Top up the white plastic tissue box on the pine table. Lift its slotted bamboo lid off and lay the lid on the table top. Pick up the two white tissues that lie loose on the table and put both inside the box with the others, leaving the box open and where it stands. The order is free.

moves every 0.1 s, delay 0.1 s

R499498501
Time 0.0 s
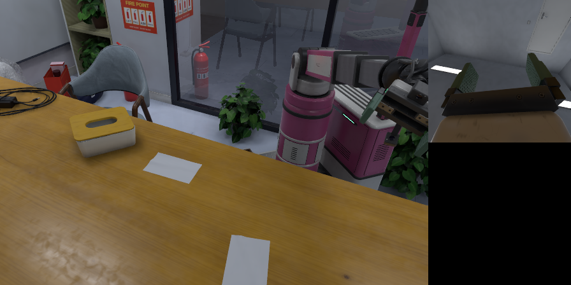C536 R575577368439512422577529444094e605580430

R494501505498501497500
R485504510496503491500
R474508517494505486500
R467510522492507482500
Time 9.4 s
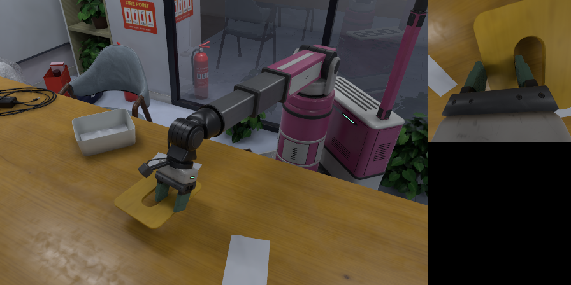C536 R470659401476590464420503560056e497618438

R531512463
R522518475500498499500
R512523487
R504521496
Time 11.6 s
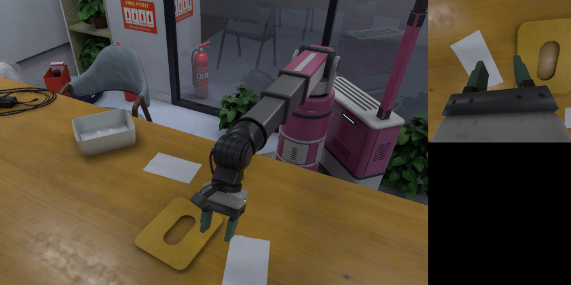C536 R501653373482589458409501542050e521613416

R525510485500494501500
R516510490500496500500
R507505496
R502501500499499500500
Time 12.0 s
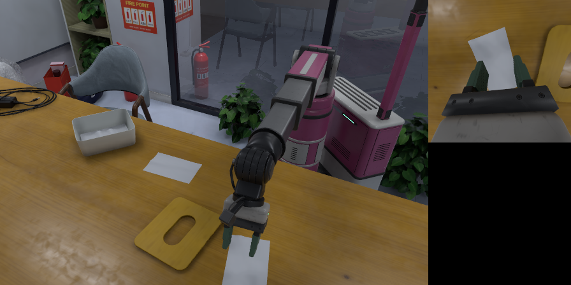C536 R512657366485589457406500533050e529616410

R500498501
hold
hold
hold
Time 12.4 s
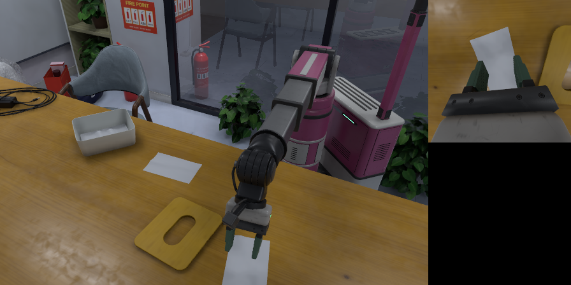C536 R513657366485588456405500532050e530617410

hold
R498498501
hold
R499498501
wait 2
R503506500
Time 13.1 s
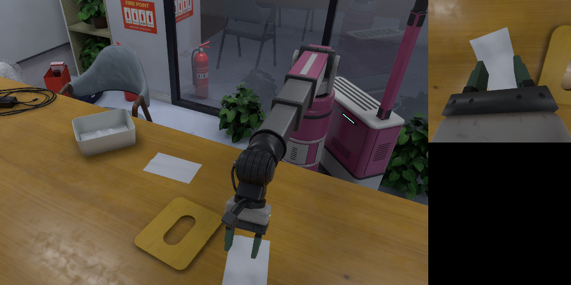C536 R512657366485588456405500532050e530617410

R506515499
R507523499
R506527499501500500500
R504525500
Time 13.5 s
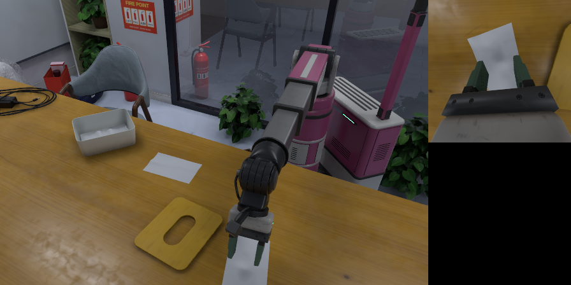C536 R515665365485588456405500532050e532622410

R502518500500500500460
R500510501500500499460
R500503501500500499460
R500502500500500500490
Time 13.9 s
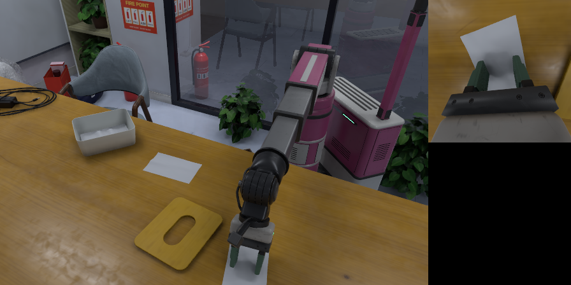C536 R515671365485589456405500532032e533629410

R500502500500500500492
R500502500500500499495
R499502501500500499490
R499502501500500500490
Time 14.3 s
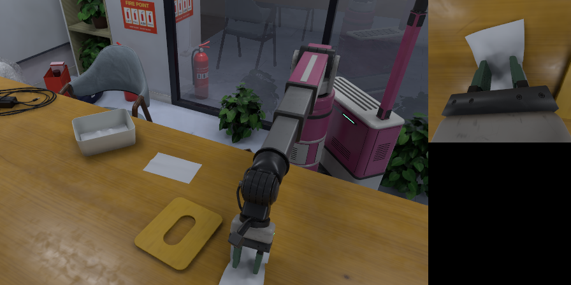C536 R516671365485589457405500532023e533629409

R499502500500500500494
R499501500500500500490
R499499500500500499490
R499492500499500499495
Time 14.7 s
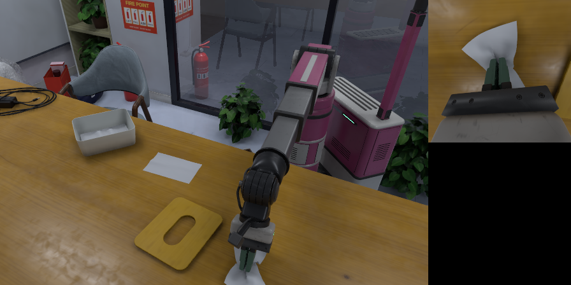C536 R516671365485589457405499532012e533629409

R499482501
R499470502
R498464503
R492464507
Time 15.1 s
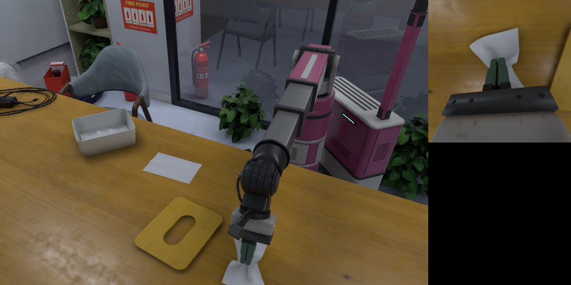C536 R516663365485589456405500532002e533624410

R487470513
R486480515
R488490514
R492496508
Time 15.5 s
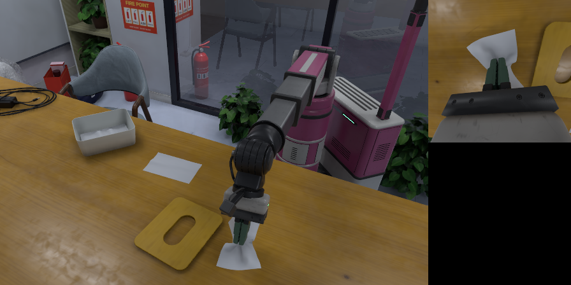C536 R511653370485589456405500532002e529613414

hold
hold
hold
hold
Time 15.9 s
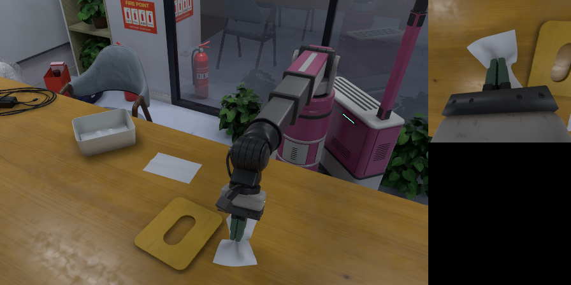C536 R510652371485589456405500532002e527612415

hold
hold
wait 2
R492497509501502500500
R483495518501504500500
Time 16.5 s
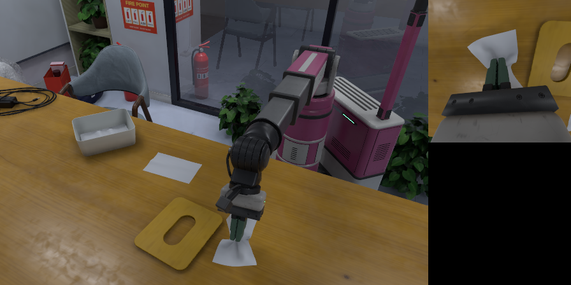C536 R510652372485589456405500533002e527612415

R474494527501505499500
R468493533501507499500
R464492538501509499500
R462491541501510499500
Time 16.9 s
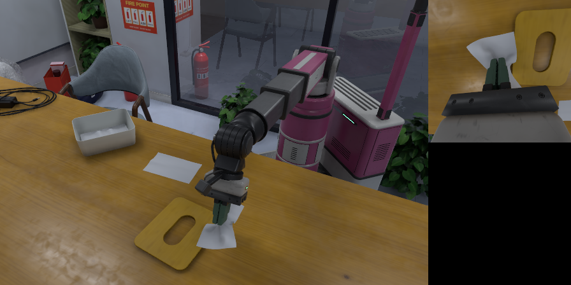C536 R499650384482589459409501541002e520611424

R461492542501509499500
R460492542502509499500
R460492542502510499500
R460491541501510499500
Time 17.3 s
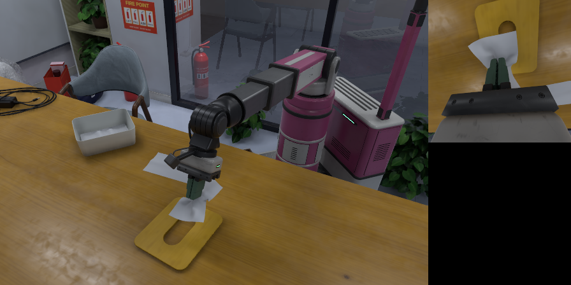C536 R482647401479591463415502553002e508608438

R461491542501510499500
R461491542502510499500
R461492542502510499500
R460492542501509499500
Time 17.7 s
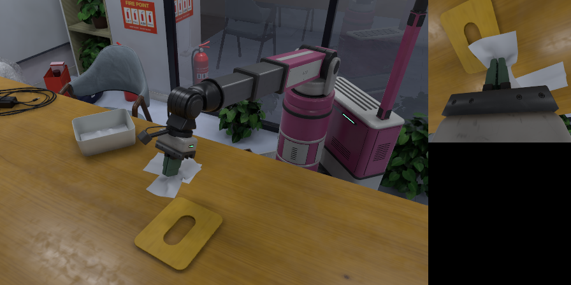C536 R466644419476592468424502565002e495604452

R460492542501509499500
R461491541502510499500
R461491541502510499500
R461491541501510499500
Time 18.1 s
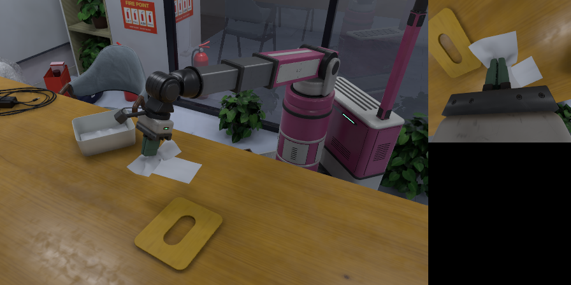C536 R450641437473593474433502574002e482601465

R461492542501509499500
R461492542502509499500
R461492542502510499500
R461492541501510499500
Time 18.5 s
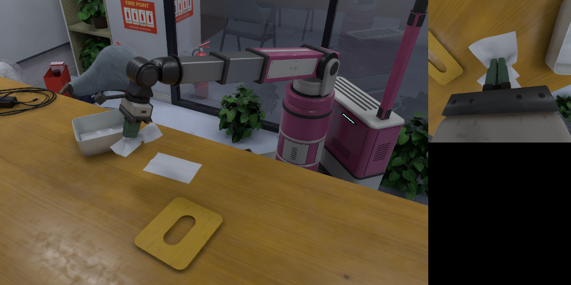C536 R433637454472594479444502583002e468598478

R461492541501510499500
R461492542502510499500
R461492542502509499500
R461492542502509499500
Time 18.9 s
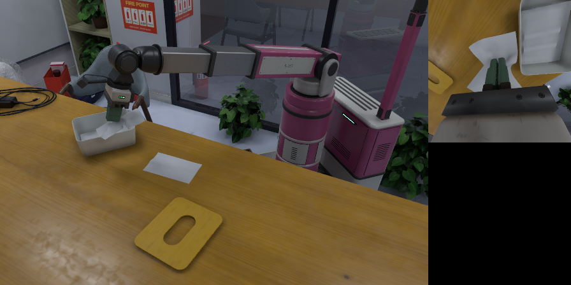C536 R417635472471594485456501590002e454595491

R461492541501509499500
R462496540501508499500
R468511534501505500500
R475527526501503500500
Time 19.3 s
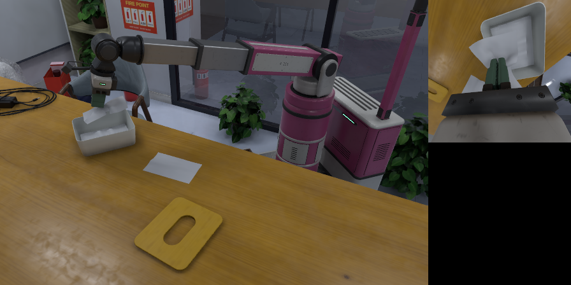C536 R401633490471595489467500594002e439592504

R486538515
R495543506500501500500
R500542501
R501538500
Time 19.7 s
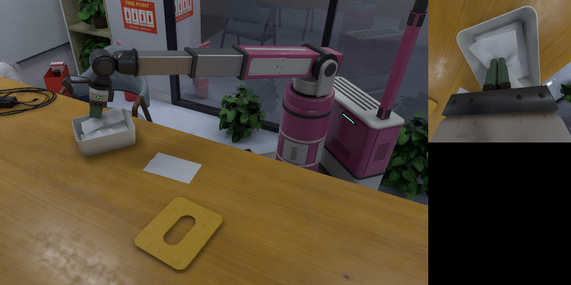C536 R396649495471595490469500595002e433605510

R500529500
R500520500500500500540
R500511500500500500540
R500503500500500500540
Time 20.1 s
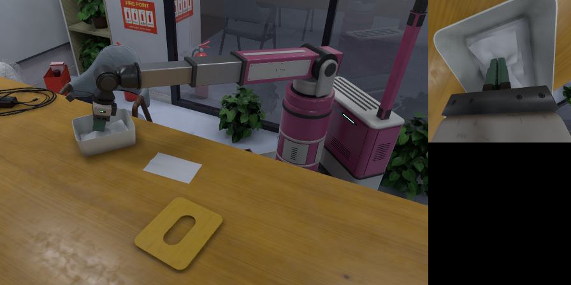C536 R396661495471595490469500595002e433617510

R500499500500500500531
hold
hold
hold
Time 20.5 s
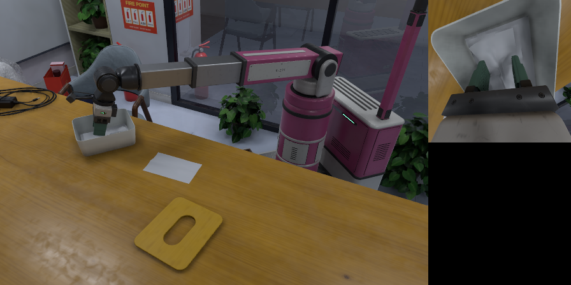C536 R396661495470595491469500595044e433618510

hold
hold
hold
R500500500
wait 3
R500489500
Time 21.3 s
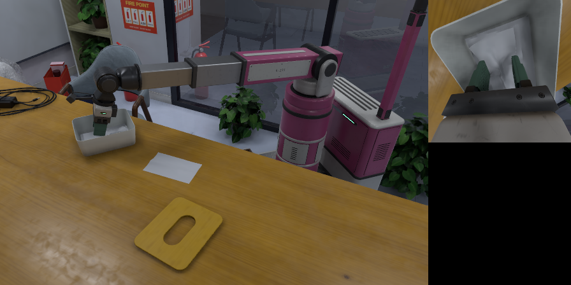C536 R396662495470595491469500595044e433618510

R501478500
R502465499
R506460496
R520467488500500501500
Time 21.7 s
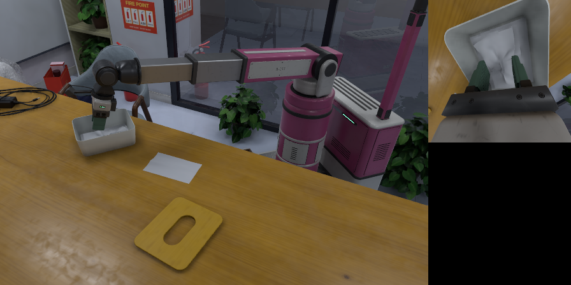C536 R397653495470595491469500595044e434611510

R535482480499499502500
R544496475499498503500
R546504474499498503503
R546507473499499503500
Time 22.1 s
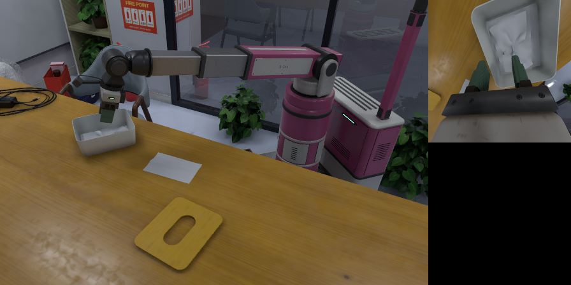C536 R409645487468594489467500595044e446604504

R546508473498499503504
R546509473498498503500
R546509474499498503500
R546511474499499502500
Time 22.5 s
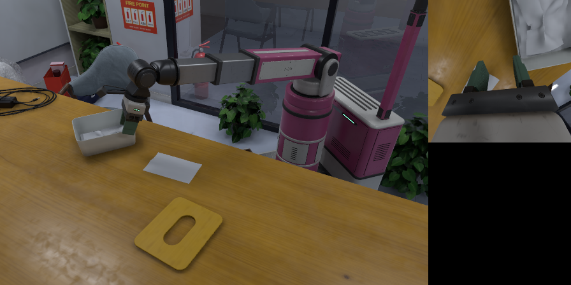C536 R429648475464592487466500594048e467608495

R544512475499499502500
R541513476498498503500
R537513479
R529511483499499501500
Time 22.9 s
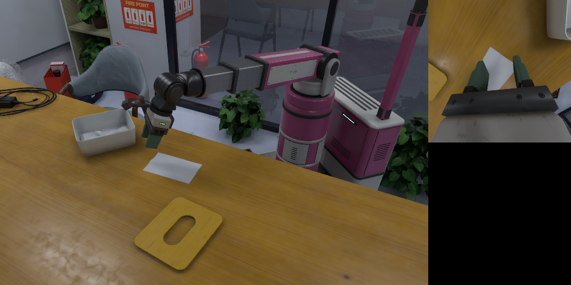C536 R448654464460590485464499593048e486613487

R520507488499499501500
R510503495
hold
R500499500
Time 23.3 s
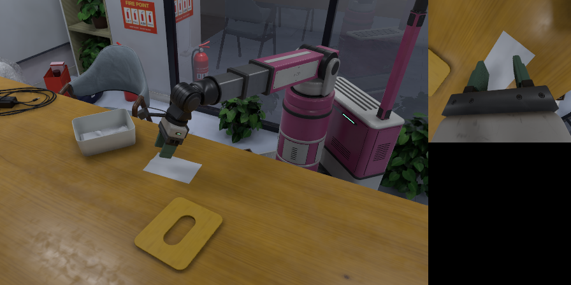C536 R457657458459590484463500593048e495617484

hold
R500500500
R502507500
R504515500
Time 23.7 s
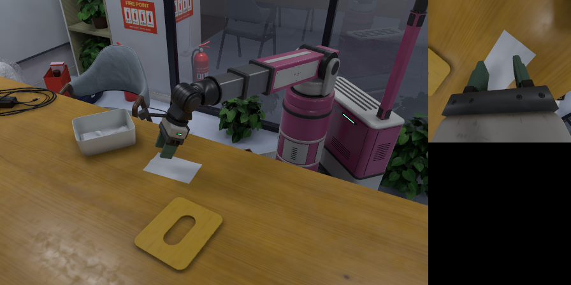C536 R457658458459590483463500593048e495617484

R505524500
R505529500
R503525500
R501519500500500500460
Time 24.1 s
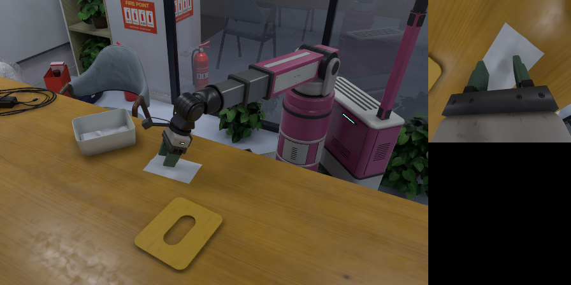C536 R459667458459590483463500593048e497626483

R500510500500500500460
R500504500500500500460
R500504500
hold
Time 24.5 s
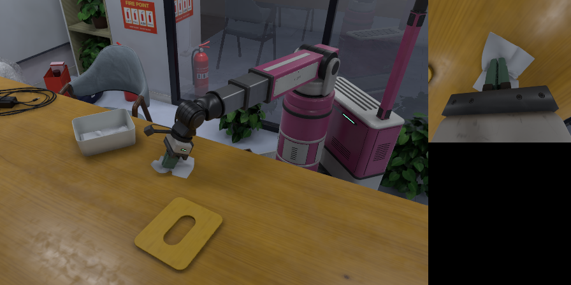C536 R460671458458589483463500593002e498630483

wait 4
R500503500
R500501500
R500494500
R499484500
R499471501
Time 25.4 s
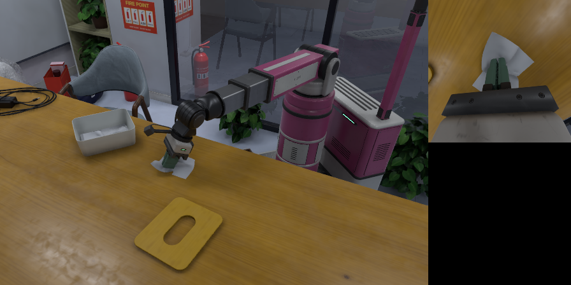C536 R460671458458589483463500593002e498629483

R499461501
R499455501
R497452501
R491457505
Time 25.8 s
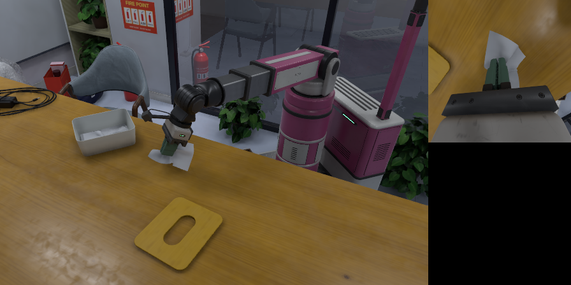C536 R460656458459590483463500593002e497616483

R485466509
R482480511
R484490509
R490497506
